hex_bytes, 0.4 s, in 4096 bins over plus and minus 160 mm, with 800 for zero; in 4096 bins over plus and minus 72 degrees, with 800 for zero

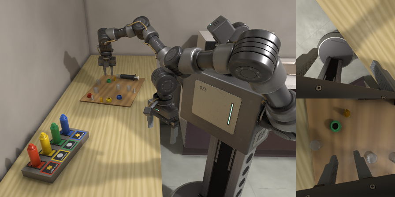R -259 630 1452, 0 98 21, 100 0 -1, 33. L 55 528 683, 0 100 0, -65 0 76, 110. Base. Camera 742, 1 49 87, 100 -1 0

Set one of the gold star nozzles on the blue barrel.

BBE8D09E179780A9F0B20800800800800800800000800800800
